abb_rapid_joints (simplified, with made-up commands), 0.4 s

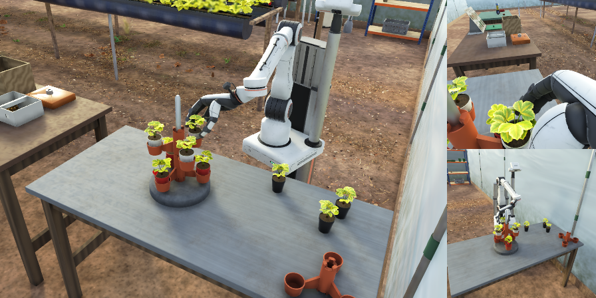R joints -21 -9 120 -78 83 128, 566 -21 238, 59 -9 -80, -14 -99 1, 64, tips 21 24 177, 34 109 178, 9 109 178, -14 57 94, -30 55 85. Torso joints 335. Base. Camera 1424 971 967, -61 -59 -53, -72 70 4
MoveAbsJ [-21.0,-9.3,119.7,-78.1,83.3,127.6], v10, fine, tool0;
g_MoveTo 64.0;
Set_thumb [21.4,23.8,176.7];
Set_index [33.9,108.8,178.4];
Set_middle [9.2,109.4,178.1];
Set_ring [-14.4,57.2,94.0];
Set_little [-30.2,55.5,84.6];
Set_torso [335.5];
Set_base [0.0,0.0,0.0];

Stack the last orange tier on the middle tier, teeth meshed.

MoveAbsJ [-27.3,-17.9,123.8,-79.4,90.4,123.6], v200, fine, tool0;
g_MoveTo 69.8;
Set_thumb [21.4,20.5,176.7];
Set_index [33.9,111.9,178.4];
Set_middle [9.2,112.4,178.1];
Set_ring [-14.5,57.2,94.1];
Set_little [-29.8,55.6,84.5];
Set_base [0.1,-0.2,0.0];
